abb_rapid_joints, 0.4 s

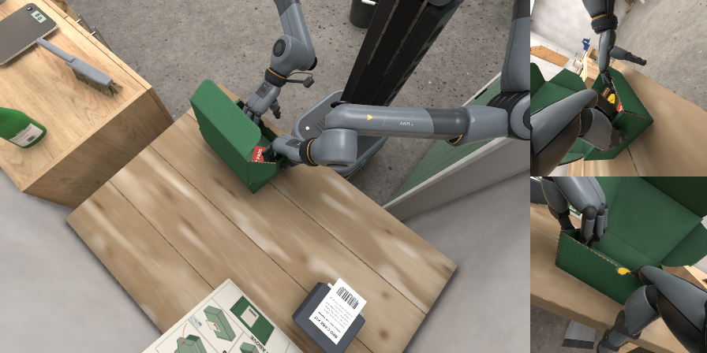R joints 16 30 -59 103 -12 -59 76, 516 -27 14, 14 15 -98, 99 0 14, 96, tips 16 -13 122, 29 106 124, 6 107 125, -18 105 121. L joints 29 48 -45 102 70 -46 -54, 575 117 55, 35 -1 -94, -5 100 -3, 4, tips 17 -37 123, 24 -56 125, 6 -58 124, -14 -60 120. Torso joints 710. Base. Camera 782 319 754, -20 -27 -94, -76 65 -2
T_ROB_R: MoveAbsJ [16.0,29.8,-58.5,102.5,-11.7,-59.5,76.4], vmax, fine, tool0;
T_ROB_R: g_MoveTo 96.0;
T_ROB_R: Set_thumb [16.3,-13.0,121.8];
T_ROB_R: Set_index [29.0,105.8,123.6];
T_ROB_R: Set_middle [5.6,106.8,124.7];
T_ROB_R: Set_ring [-17.8,104.8,121.4];
T_ROB_L: MoveAbsJ [28.9,48.2,-45.2,101.5,70.1,-46.5,-54.3], vmax, fine, tool0;
T_ROB_L: g_MoveTo 3.6;
T_ROB_L: Set_thumb [16.8,-37.1,123.0];
T_ROB_L: Set_index [24.3,-56.3,125.0];
T_ROB_L: Set_middle [5.6,-58.0,124.2];
T_ROB_L: Set_ring [-13.8,-60.2,120.0];
Set_torso [709.8];
Set_base [0.0,0.0,0.0];

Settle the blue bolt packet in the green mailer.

T_ROB_R: MoveAbsJ [16.6,28.8,-58.9,101.4,-11.9,-59.5,76.3], vmax, fine, tool0;
T_ROB_R: Set_thumb [16.5,-13.1,121.9];
T_ROB_R: Set_index [29.0,109.1,122.8];
T_ROB_R: Set_middle [5.6,107.0,124.7];
T_ROB_R: Set_ring [-18.8,115.4,118.3];
T_ROB_L: MoveAbsJ [28.9,47.8,-45.7,100.4,70.5,-46.5,-55.0], vmax, fine, tool0;
T_ROB_L: g_MoveTo 0.0;
T_ROB_L: Set_thumb [22.2,-64.1,111.0];
T_ROB_L: Set_index [22.4,-37.3,116.0];
T_ROB_L: Set_middle [5.6,-49.5,120.4];
T_ROB_L: Set_ring [-14.8,-58.4,119.1];
